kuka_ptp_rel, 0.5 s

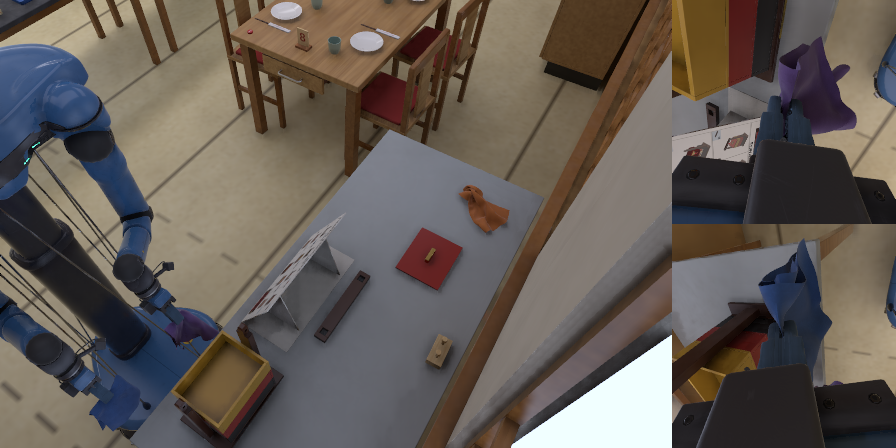R joints -2 -20 140 -1 -94 91, 383 -209 224, 45 0 -90, -90 -2 -45, 3. L joints -38 -10 133 -16 -101 -57, 382 57 224, 44 1 -90, -90 -1 -44, 8. Torso joints 784. Base. Camera 1096 -176 1531, -32 48 -82, 83 55 0

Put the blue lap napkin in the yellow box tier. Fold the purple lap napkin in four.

R: GRIP(0.0)
L: GRIP(4.1)
